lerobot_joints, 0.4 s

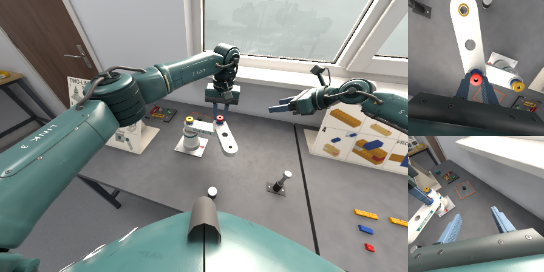R joints 73 69 -74 97 -77 40 -24, 578 -281 247, 60 54 -59, 67 -74 1, 68. L joints 91 -8 -86 44 -91 93 -138, 551 -61 214, 0 0 -100, 19 98 0, 25. Torso joints 402. Base. Head 0 45. Camera 111 0 552, 71 0 -71, 0 -100 0
{"right_j1.pos": 73.4, "right_j2.pos": 68.8, "right_j3.pos": -73.8, "right_j4.pos": 96.7, "right_j5.pos": -77.0, "right_j6.pos": 39.7, "right_j7.pos": -24.0, "right_grip.pos": 61, "left_j1.pos": 91.3, "left_j2.pos": -8.2, "left_j3.pos": -86.3, "left_j4.pos": 44.4, "left_j5.pos": -91.4, "left_j6.pos": 93.5, "left_j7.pos": -138.2, "left_grip.pos": 23, "t1.pos": 401.6, "forward.pos": 0.0, "left.pos": 0.0, "turn_left.pos": 0.0, "pan.pos": 0.1, "tilt.pos": 45.1}

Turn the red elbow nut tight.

{"right_j1.pos": 73.4, "right_j2.pos": 68.8, "right_j3.pos": -73.8, "right_j4.pos": 96.7, "right_j5.pos": -77.0, "right_j6.pos": 39.7, "right_j7.pos": -23.9, "right_grip.pos": 61, "left_j1.pos": 91.5, "left_j2.pos": -7.9, "left_j3.pos": -86.7, "left_j4.pos": 45.2, "left_j5.pos": -91.3, "left_j6.pos": 93.1, "left_j7.pos": -165.6, "left_grip.pos": 13, "t1.pos": 401.6, "forward.pos": -0.1, "left.pos": 0.1, "turn_left.pos": 0.0, "pan.pos": 0.0, "tilt.pos": 45.1}
